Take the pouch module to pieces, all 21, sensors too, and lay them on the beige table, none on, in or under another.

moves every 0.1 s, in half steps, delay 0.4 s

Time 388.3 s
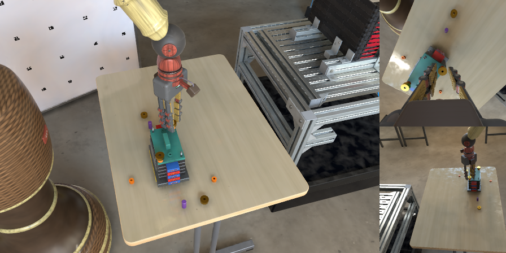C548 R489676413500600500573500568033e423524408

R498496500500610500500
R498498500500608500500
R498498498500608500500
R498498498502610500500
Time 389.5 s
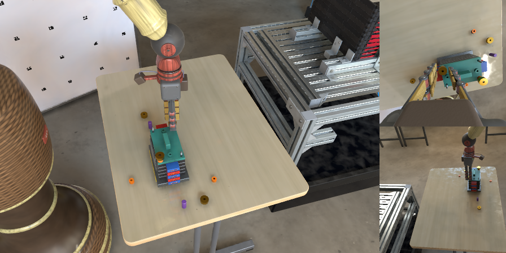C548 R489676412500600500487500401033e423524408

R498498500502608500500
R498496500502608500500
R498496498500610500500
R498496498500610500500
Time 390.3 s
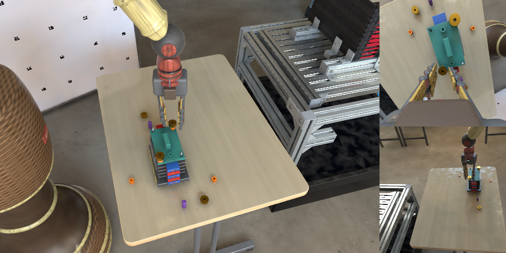C548 R489676412500600500402500520033e423524408

R498496500500504498500
hold
hold
R498498498500498500486
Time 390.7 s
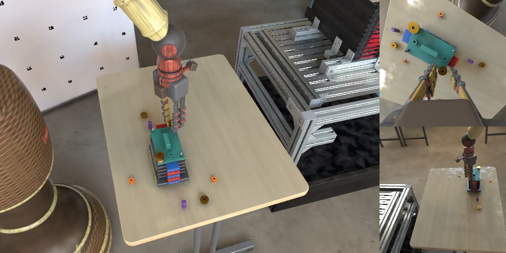C548 R489676412500600500430500571033e423524408

hold
R498498498500500500500
hold
hold
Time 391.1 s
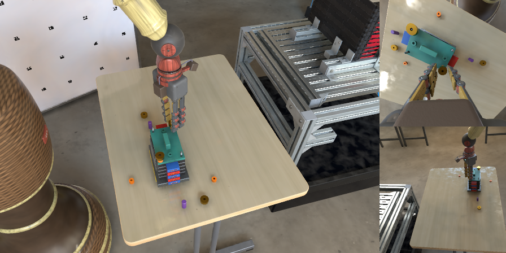C548 R489676413500600500431500573033e423524408

hold
hold
R500496498500500500494
R500496498500496500500
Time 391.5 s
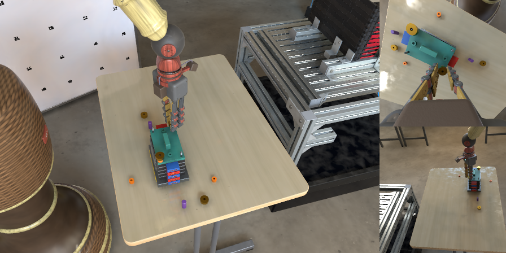C548 R489676413500600500431500572024e423524408

R500496498500460500500
R500496498500416500500
R500494498500394500500
R500494498500390500500
R500494498500390500500
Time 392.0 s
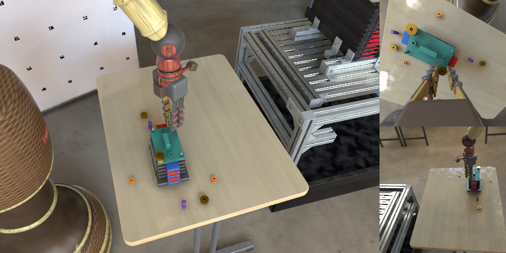C548 R489676413500600500428500569023e423524408

R500494498500392498500
R500494500500392498500
R500494500498390498500
R500494500498390500500
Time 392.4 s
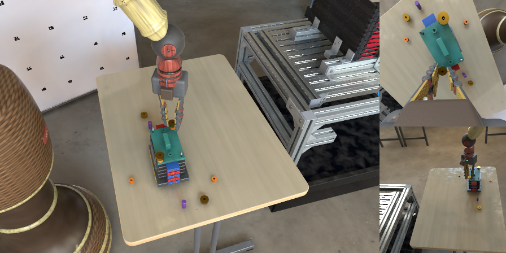C548 R489676412500600500400500499023e423524408

R500494500500392500500
R500494500500392500500
R498494500500390500500
R498494500500390500500
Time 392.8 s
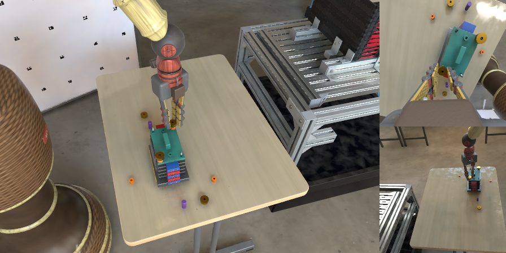C548 R489676412500600500426500433023e423524408

R498492500500392500500
R498492500500392500500
R498492500500390498500
R498492500500390498500
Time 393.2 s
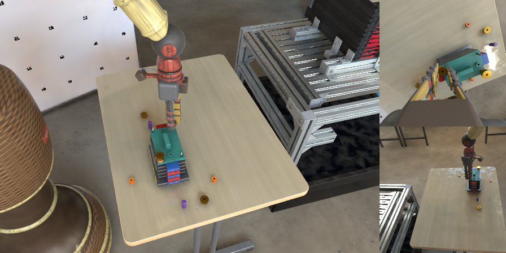C548 R489676412500600500508500400023e423524408

R498492500498392500500
R498492500498392500500
R496492500500390500500
R496492500500390500500
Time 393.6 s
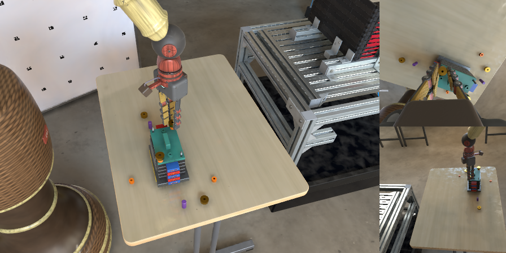C548 R489676412500600500579500438023e423524407

R496492500500392500500
R496492498500392500500
R496492498500396500500
R498496498500432500500
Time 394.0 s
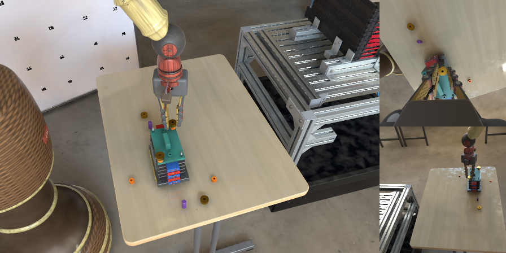C548 R489676412500600500599500515023e423524408

R498500498500474500500
hold
hold
R498496500
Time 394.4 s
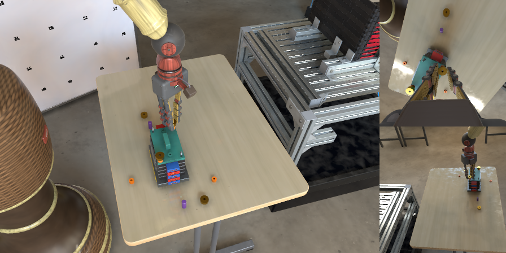C548 R489675412500600500561500580023e422524408

hold
R498490498
R498476498
R503462508500510500500
R515452529500526500500
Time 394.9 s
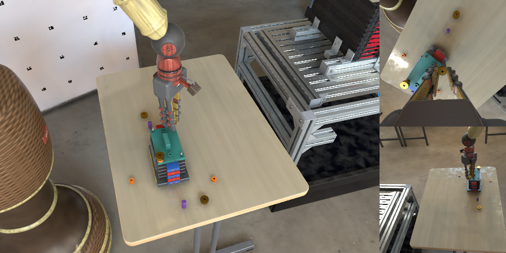C548 R489675413500600500557500582023e423524408

R528458555500542500500
R541480580500554500500
R548510587500560500500
R543544580502564500500
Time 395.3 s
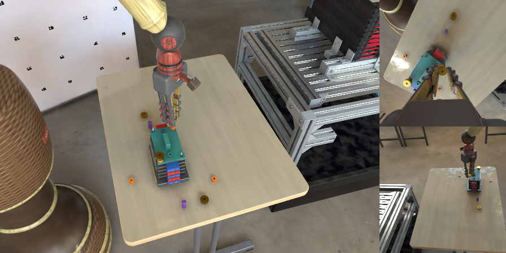C548 R490669415500600500564500577023e420520409

R533570561502568498500
R523588542502568498500
R513596527502566498500
R508598515502564498500
